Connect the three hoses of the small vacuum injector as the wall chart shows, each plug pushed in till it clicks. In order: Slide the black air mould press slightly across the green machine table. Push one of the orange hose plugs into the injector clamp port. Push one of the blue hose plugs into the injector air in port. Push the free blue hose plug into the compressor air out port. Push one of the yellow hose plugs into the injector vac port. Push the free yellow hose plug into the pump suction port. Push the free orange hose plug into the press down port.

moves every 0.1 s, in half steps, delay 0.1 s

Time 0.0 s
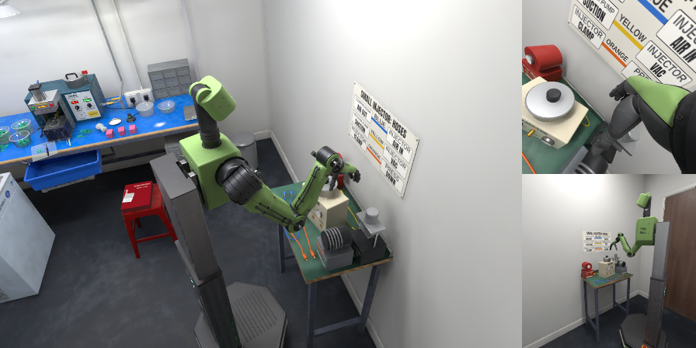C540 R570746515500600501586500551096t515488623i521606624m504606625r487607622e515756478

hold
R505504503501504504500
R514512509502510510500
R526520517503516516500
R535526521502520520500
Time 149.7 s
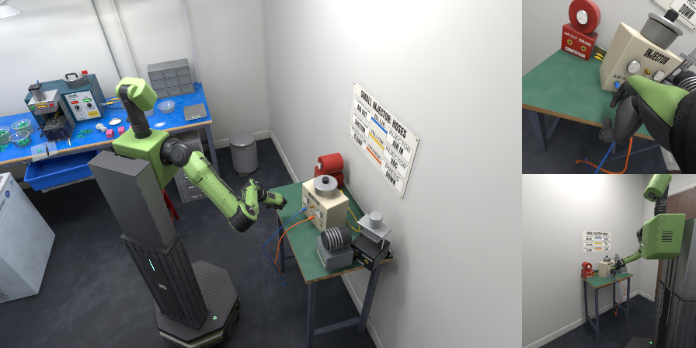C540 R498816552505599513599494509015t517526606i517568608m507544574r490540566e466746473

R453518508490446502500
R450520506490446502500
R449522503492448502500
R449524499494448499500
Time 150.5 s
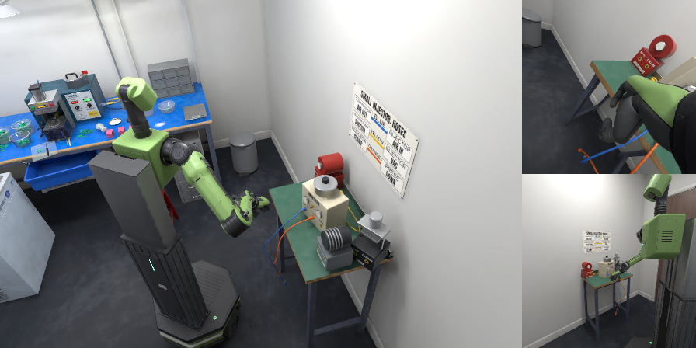C540 R477826552501600503563497577015t517526606i517568608m507544574r490540566e460745466

R456532477504448489500
R461534469506448489500
R465534462507448486500
R472532453509450484500
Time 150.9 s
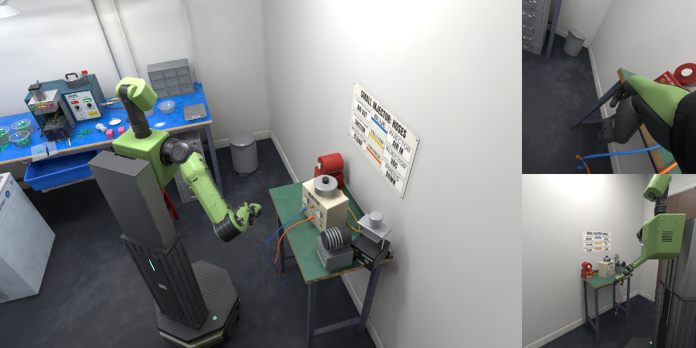C540 R468833547508599508528491595015t517526606i517568608m507544574r490540566e453745461

R475530442513450483500
R482526432514452481500
R486522423516454478500
R488516417517456474500
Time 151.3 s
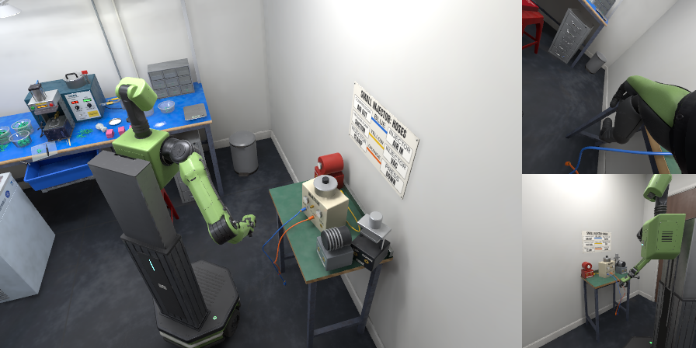C540 R464840535517596521491480598015t517526606i517568608m507544574r490540566e449742457

R491510410520458471500
R494504405522462469500
R495498401524466466500
R495492399523470462500
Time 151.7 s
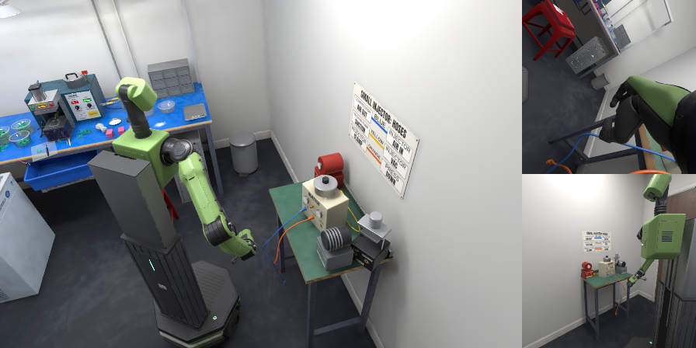C540 R463841515528586542457472586015t517526606i517568608m507544574r490540566e445740453

R495486401522476459500
R495482401523480456500
R495480401521484453500
R495476401518486449500
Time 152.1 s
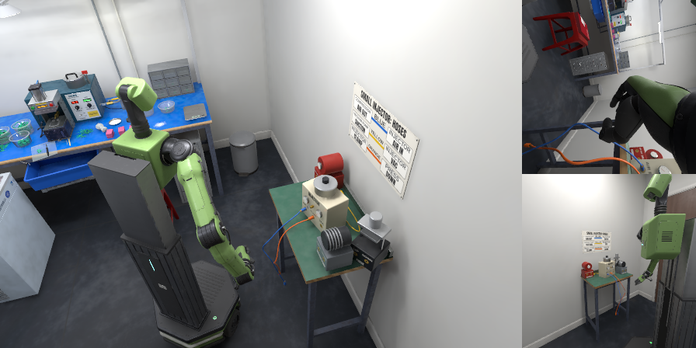C540 R463837494543566561435475572015t517526606i517568608m507544574r490540566e439741451

R495470401515488448500
R494464403512492450500
R494466424508494460500
R496474450506496472500
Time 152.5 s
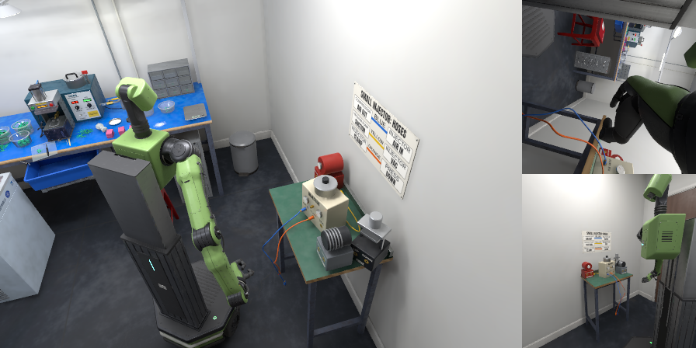C540 R462829473557541571424494565015t517526606i517568608m507544574r490540566e433746452

R497486476503498485500
hold
hold
hold
B503500498
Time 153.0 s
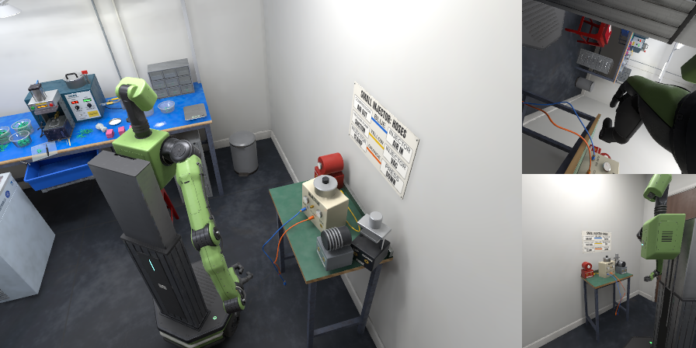C540 R462826469560534573423501564015t517526606i517568608m507544574r490540566e432748453

B513500494
B526500489
B539499483
B550499478
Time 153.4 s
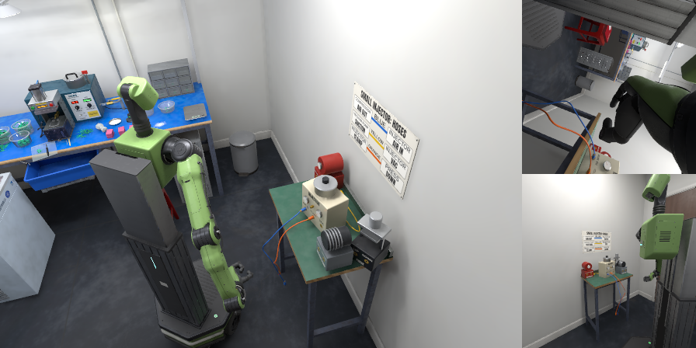C540 R463827471561533572424500565015t517526606i517568608m507544574r490540566e433748457

B558499476
B562499475
R500500500 B562498472
B560498473
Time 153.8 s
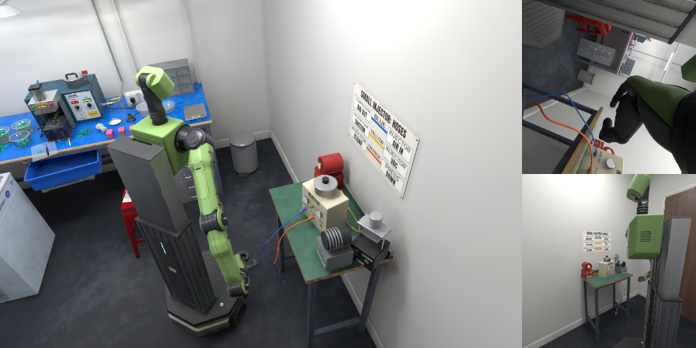C540 R469827487566534567429500570015t517526606i517568608m507544574r490540566e438748474

B554499477
B545499483
B534499486
B521500491
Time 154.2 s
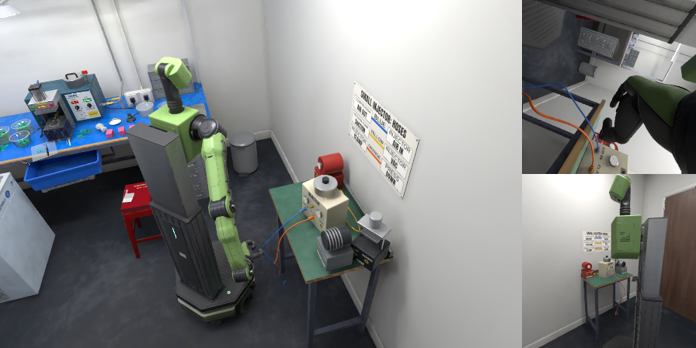C540 R477826501571534562434501575015t517526606i517568608m507544574r490540566e445748489

R497500497
hold
hold
R500500500
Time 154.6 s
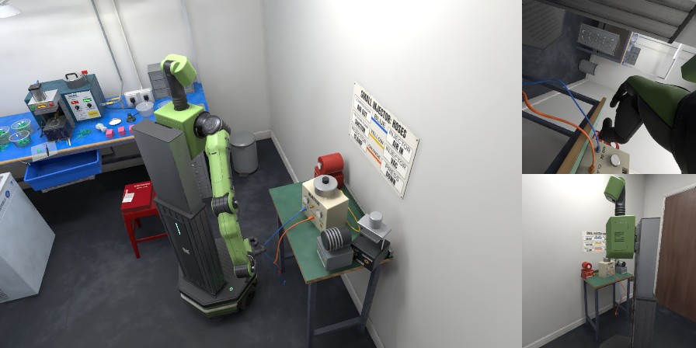C540 R479827504572534561435500576015t517526606i517568608m507544574r490540566e446748493

hold
hold
hold
hold
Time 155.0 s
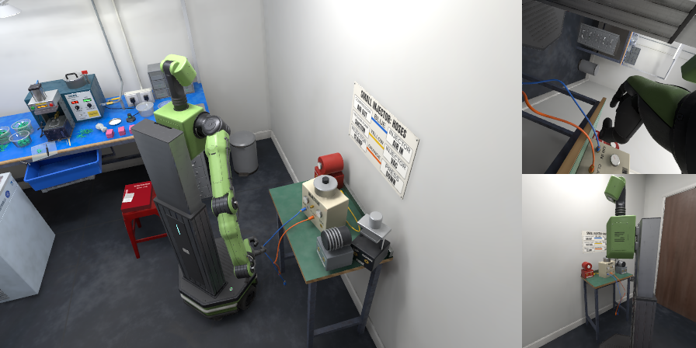C540 R479827504572534561435500576015t517526606i517568608m507544574r490540566e446748493

R500502500
R500510500e500510500
R500520500e500522500
R500530500e500532500
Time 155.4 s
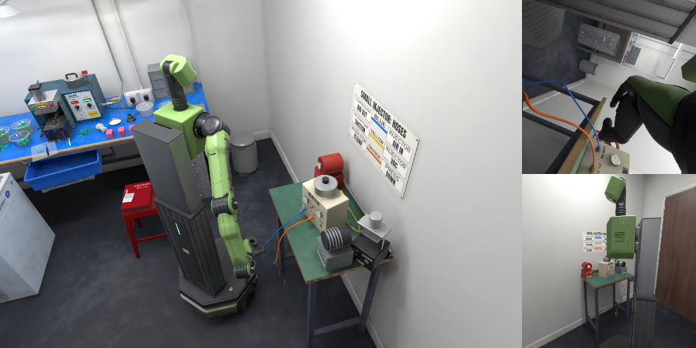C540 R478827503572534561435501576015t517526606i517568608m507544574r490540566e446749493

R500538500e500538500
R500548500e498546502
R500554498e497550503
R500556498e497550505
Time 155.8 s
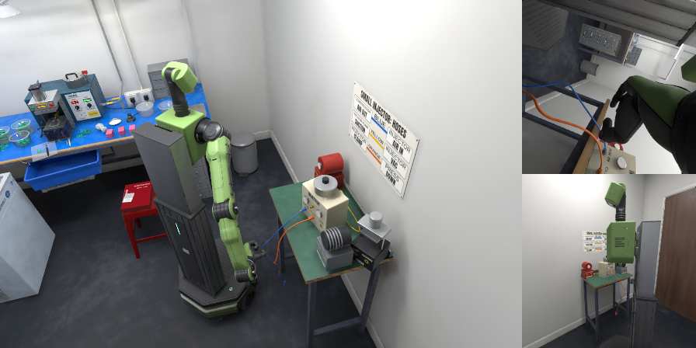C540 R479837504572534561435501576015t517526606i517568608m507544574r490540566e446760493

R498552500e498548502
R500552500e498548502
R500550498e500546500
R500548498e500544500
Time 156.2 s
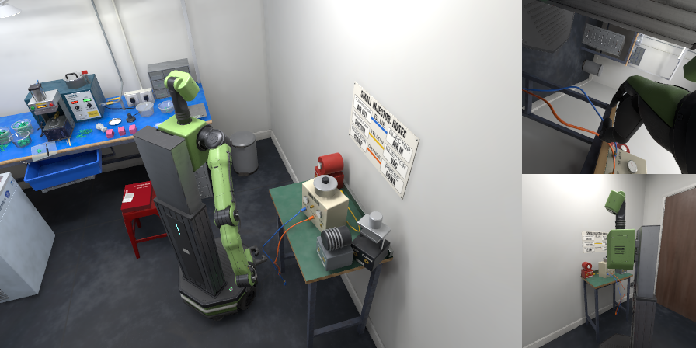C540 R479847504572534560436501577015t517526606i517568608m507544574r490540566e446768494

R500546498e500544500
R500546500e500544500
R500550498e498546502
R500550498e498548502
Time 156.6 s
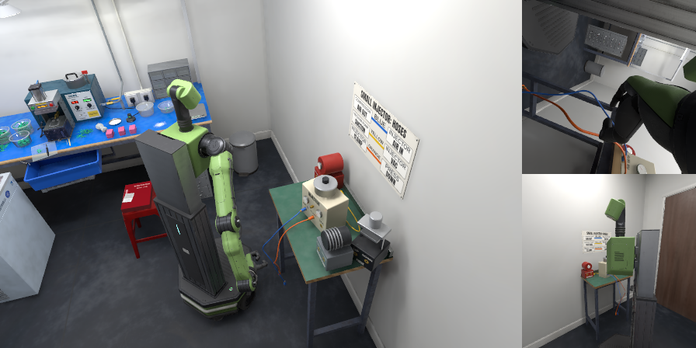C540 R479856504572534560436501577015t517526606i517568608m507544574r490540566e446778493

R500548498e500546500
R500548500e500544500
R500550500e500546500
R500546498e500544500
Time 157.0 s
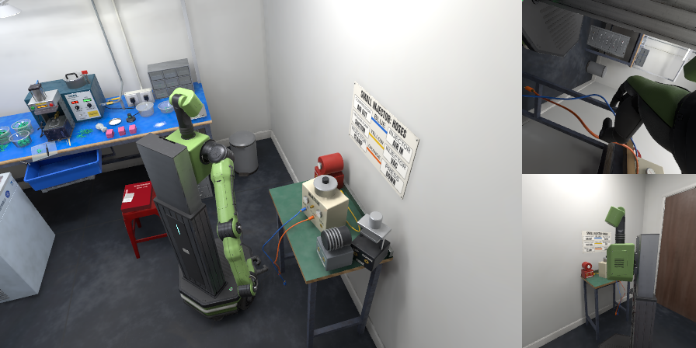C540 R479866504572534560436501577015t517526606i517568608m507544574r490540566e446788494

R500548498e500546500
R500548498e500546500
R500548500e500546500
R500548498e500546500
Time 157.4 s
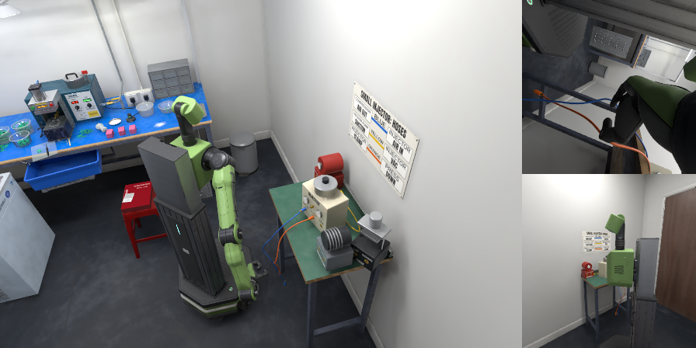C540 R479876504572534560436501577015t517526606i517568608m507544574r490540566e446798494

R500546498e500544500
R500540500e502542498
R500532500e501534496
R500520500e502522498
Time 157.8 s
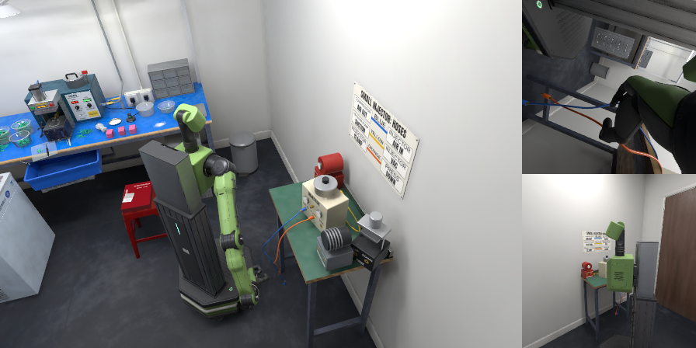C540 R479886504572534561435501576015t517526606i517568608m507544574r490540566e446807493

R500508500
hold
hold
hold
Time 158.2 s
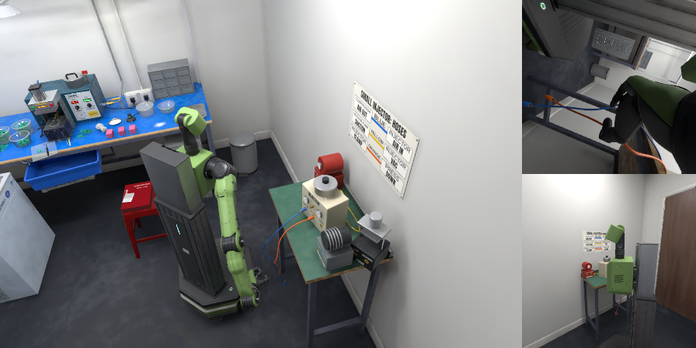C540 R479888503572534561435500576015t517526606i517568608m507544574r490540566e446810493

hold
R498504500
R498512500e500512500
R500520500e500522500
R500530500e500530500
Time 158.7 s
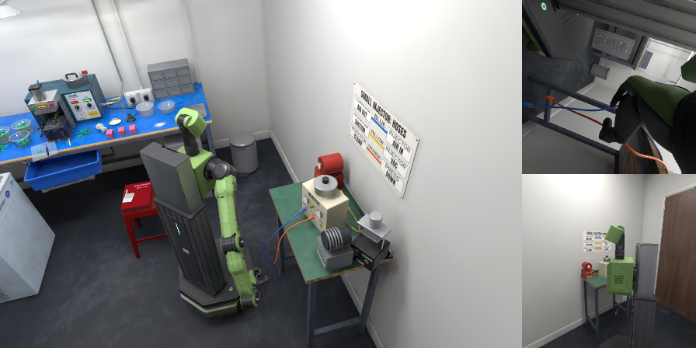C540 R478890504572534561435500576015t517526606i517568608m507544574r490540566e446811493

R500538500e500538500
R500546498e498546502
R500554498e499550504
R500556500e497552505
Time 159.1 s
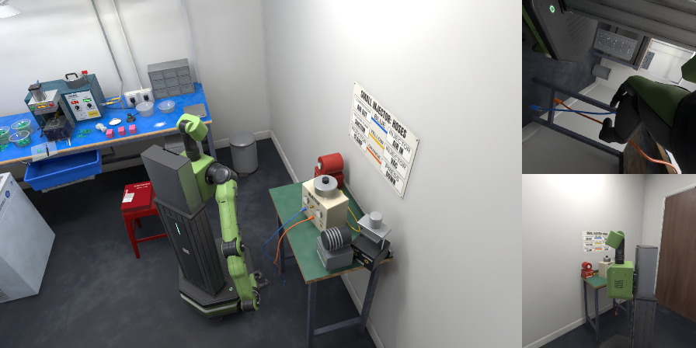C540 R478899503572534561435501576015t517526606i517568608m507544574r490540566e446819493

R500552500e498548502
R500552500e498548502
R500550498e500546502
R500548498e500546500
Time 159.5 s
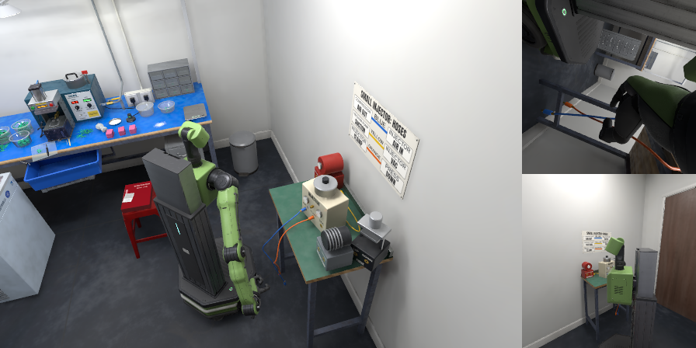C540 R478910504572534560436501577015t517526606i517568608m507544574r490540566e446830494

R500546498e500544500
R500546500e500544500
R500550500e500546502
R500552498e498548502
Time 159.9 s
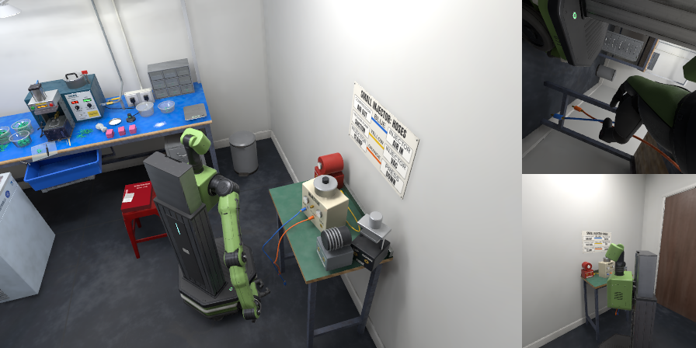C540 R478920504572534560436501577015t517526606i517568608m507544574r490540566e446840493

R500550498e500546502
R500546498e500544500
R500548498e500546500
R500546498e500544500
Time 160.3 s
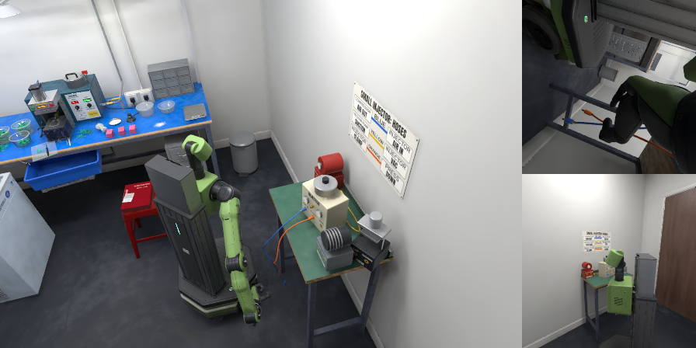C540 R478930503572534560436501577015t517526606i517568608m507544574r490540566e446850494

R500550500e500546502
R500548500e500546500
R500548500e500546500
R500548498e500546500
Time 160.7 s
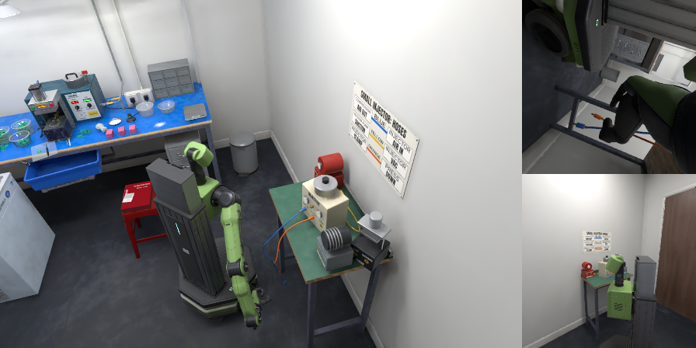C540 R478941504572534560436501577015t517526606i517568608m507544574r490540566e446862493

R500546498e500544500
R500540498e502542498
R500532498e502534498
R500520500e502522498
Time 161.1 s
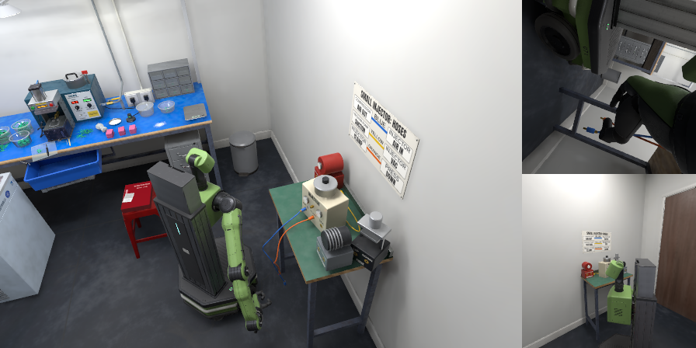C540 R478949503572534561435501576015t517526606i517568608m507544574r490540566e446869493

R500508500
hold
hold
hold
hold
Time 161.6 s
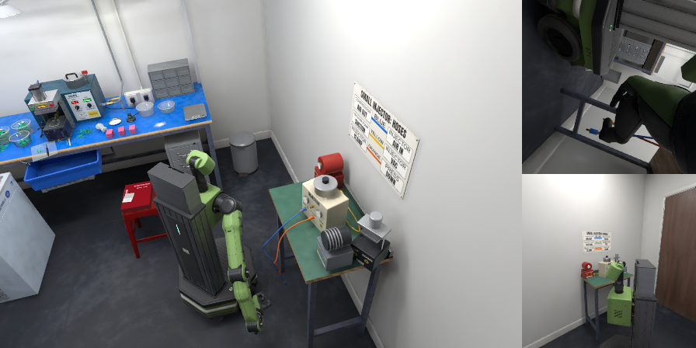C540 R478950503572534561435501576015t517526606i517568608m507544574r490540566e446872493

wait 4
R518502517502496498500
R536504535503492493500
R554504550502490491500
R562502561502488489500
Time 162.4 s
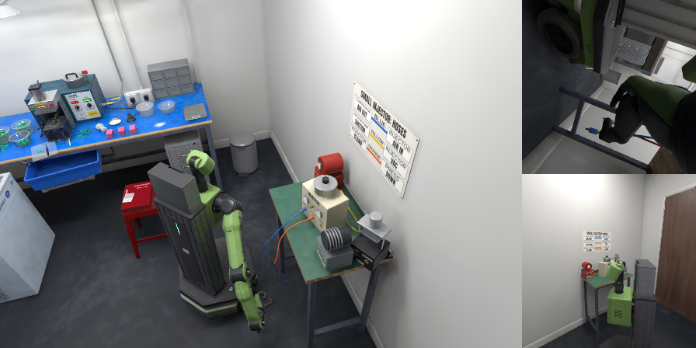C540 R482951507571532563433501574015t517526606i517568608m507544574r490540566e448872493

R567500566501488487500
R565500564502488489500
R552498552500492492500
R537498537499494494500
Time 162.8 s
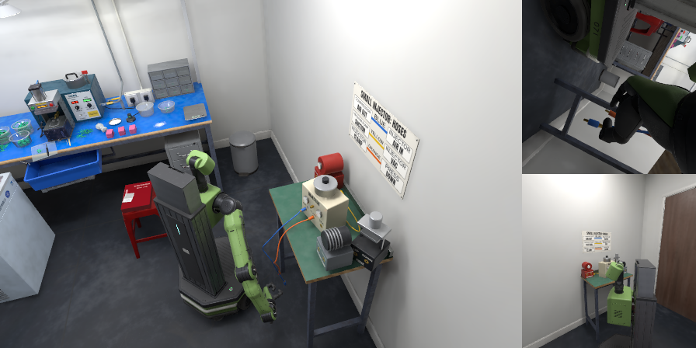C540 R495951521568525569427506569015t517526606i517568608m507544574r490540566e457871494

R518498519
hold
hold
hold
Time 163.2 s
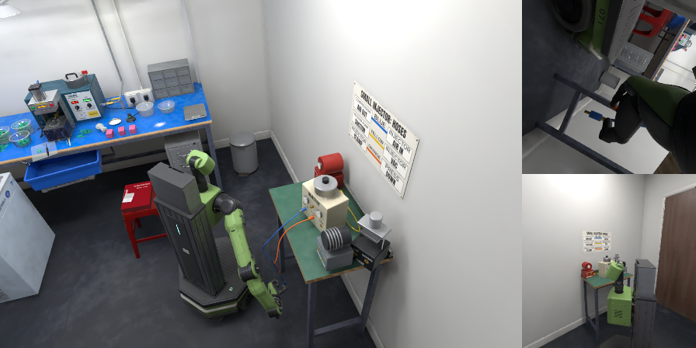C540 R500950526567524571426508567015t517526606i517568608m507544574r490540566e460870495

hold
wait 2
R506504507496498501500
R513508514492498502500
R518510517490498502500
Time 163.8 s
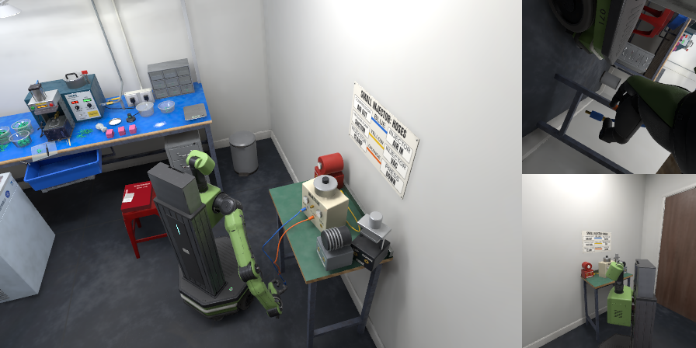C540 R501951527566526570426509566015t517526606i517568608m507544574r490540566e460870495

R518510519490498502500
R521516522492502502500
R523520522494506501500
R517514515
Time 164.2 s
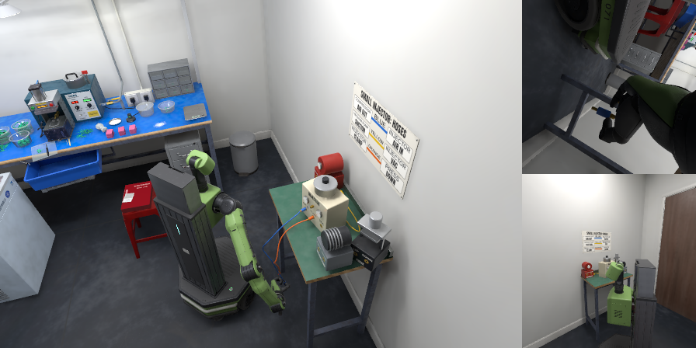C540 R505954531567531568427513567015t517526606i517568608m507544574r490540566e462868494

R507506505498502502500
hold
Rt500504500i501495499
Rt500505500
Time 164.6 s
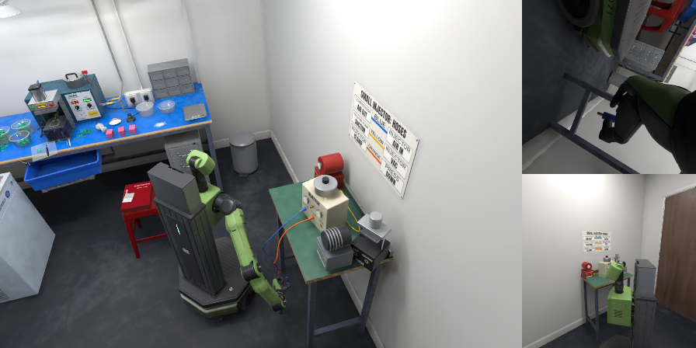C540 R507955532568532566428513568014t517526606i517568608m507544574r490540566e463869495

Ri501495500
Ri500495500
Ri500495500
Rt500501500i500495500
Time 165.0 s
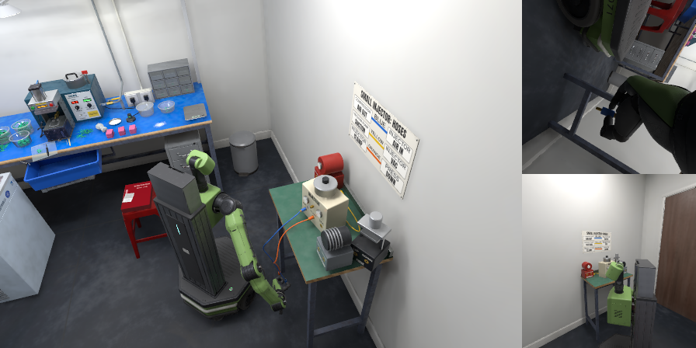C540 R507955532568532566428513568006t517531606i518561608m507544574r490540566e463869495

Rt500503500i500495500
Rt500504500i500495500
Rt501503498i501496497m500500499
Rt502512493i503488492m500500497r500501498
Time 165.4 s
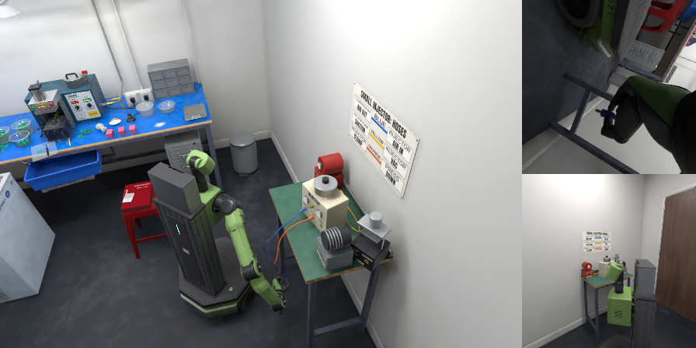C540 R507955532568532566428513568003t517532607i518558609m507544574r490540566e463869495

Rt503521487i505481486r500500497
Rt503523485i503479484m500500497
Rt503524484i501477483m500500497r500500497
Rm500500497r500500497
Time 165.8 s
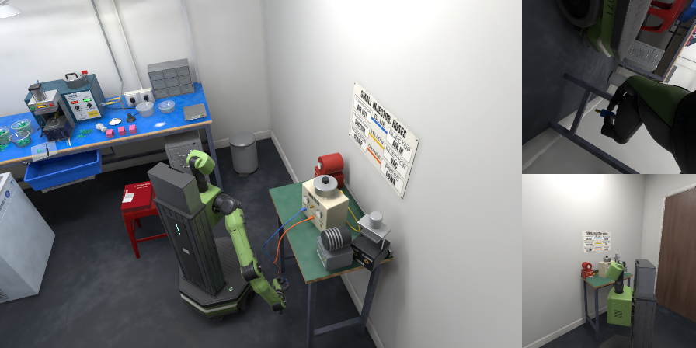C540 R507955532568532566428513568003t518533607i519558608m507544571r490540563e463869495

Rt503525483i505477483m500500497
Rt503525482m500500497r500501497
hold
Rt503526481m500500497r500501497
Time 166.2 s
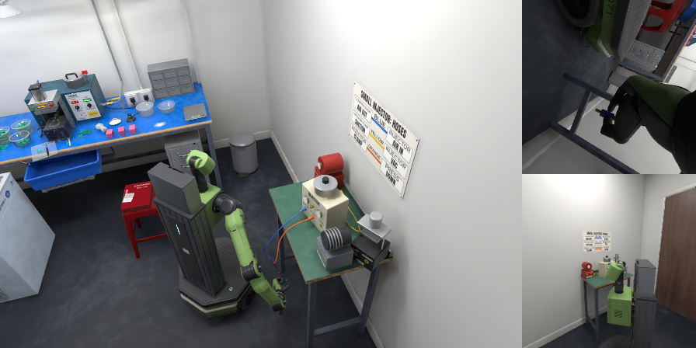C540 R507955532568532566428513568003t518532609i519556608m507544567r490541559e463869495

hold
Rm500500497r500501498
hold
hold
R502500500505500495500t502521486i504483488m500501500r500501500
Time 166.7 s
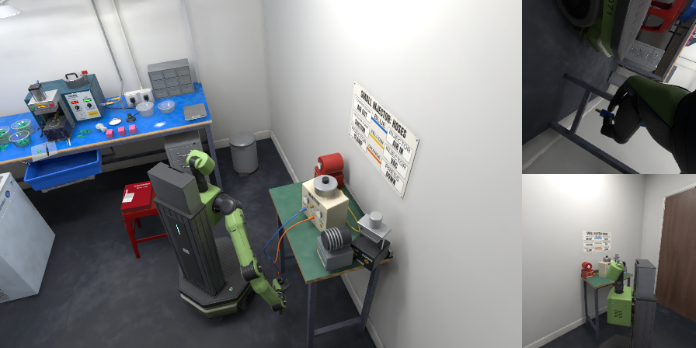C540 R507955532568532566428513568003t518532609i519556608m507544563r490542556e463869495

R503500497510502490500t500508496i501494497r500500501
R503500497514504487500t500499500i500501500m500500501
R502502500512504487500t500498500i500502500r500499500
R500502500512504487500t501496500i500504500
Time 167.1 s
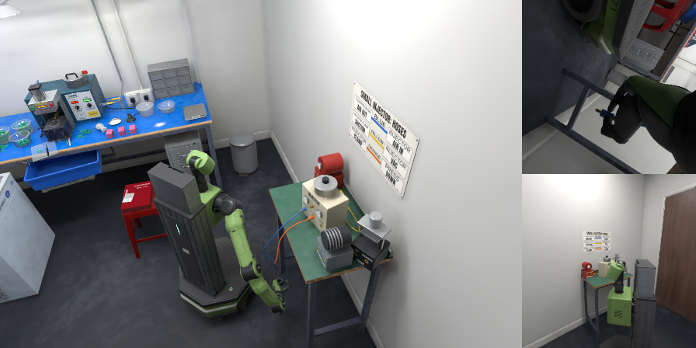C540 R508955531571524567430513570004t518532609i518557608m507545563r490542557e461874498

R498500500512504487500t500494499i499507500m500499501r500499501
R497500503512504487500t500494500i499509500m500499505r500499505
R497500503512504487500t499497498m500499507r500499505
R497502503t499500499m500500506r500499506
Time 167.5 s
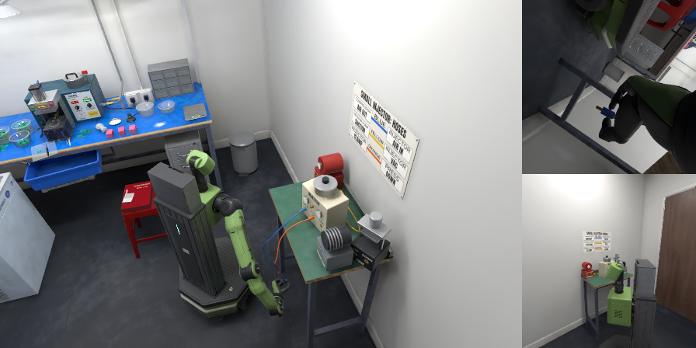C540 R507954532574512566433514573013t518526608i518564608m507543566r490541558e460880502

Rm499500505r500500505
R500500500t500501499
hold
Rm500501501r500500501
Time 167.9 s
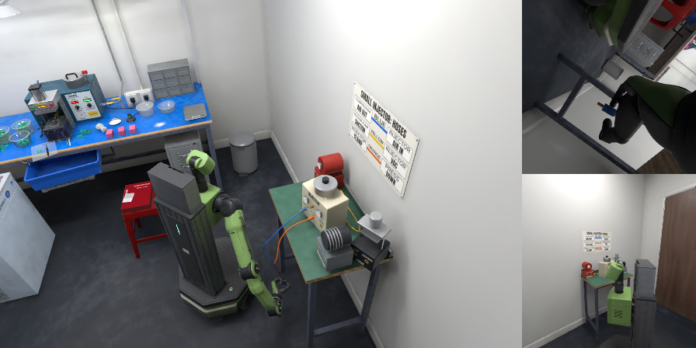C540 R507954532575507565434514574014t517526607i517567608m506543573r490540565e459882504

hold
hold
hold
hold
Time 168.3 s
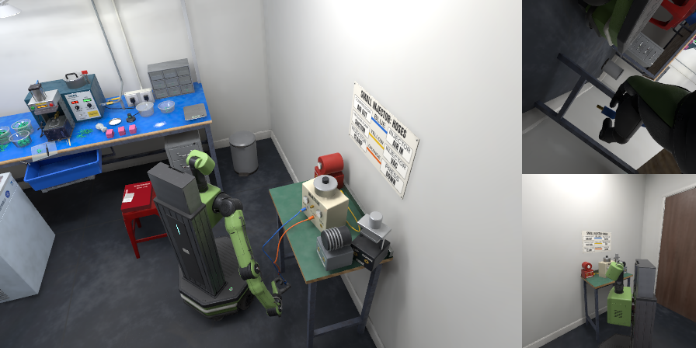C540 R507954532575507565434514574014t517526606i517567608m506544574r490540566e459882504

hold
hold
hold
hold
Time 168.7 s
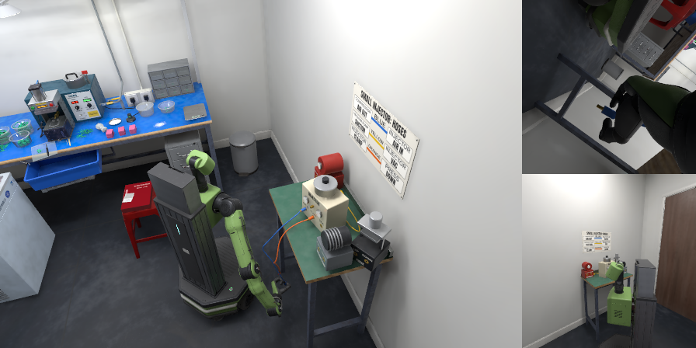C540 R507954532575507565434514574014t517526606i517567608m506544574r490540566e459882504

hold
hold
hold
hold
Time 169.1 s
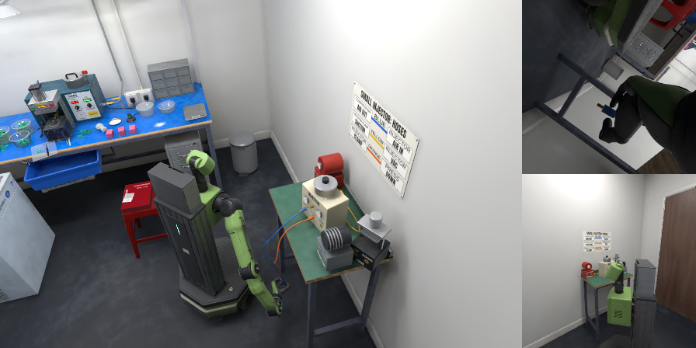C540 R507954532575507565434514574014t517526606i517567608m506544574r490540566e459882504

hold
hold
R500500498505500503500i500499499
R500498498507502505500t500504499i500495498m500500499r500500499
Rt500503500i500496500m500500501r501500500
